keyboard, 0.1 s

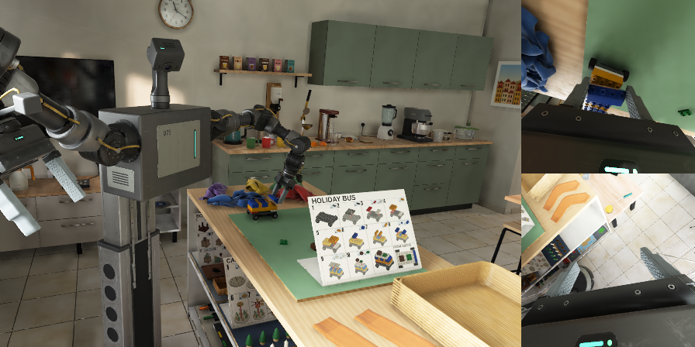R -293 212 547, 56 83 0, -8 6 -100, 110. L 108 602 1809, -37 92 -9, 44 9 -90, 62. Base. Camera 702, 1 26 97, 100 -5 0

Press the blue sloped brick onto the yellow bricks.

L> d5 i3 q2 l1 x10
